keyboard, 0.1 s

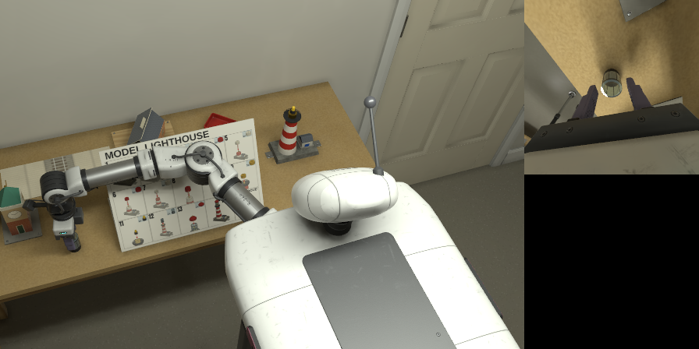R -404 1493 900, 1 100 0, -15 1 99, 52. Base. Camera 1548, 6 79 61, 100 -7 0

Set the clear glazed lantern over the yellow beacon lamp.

> f1
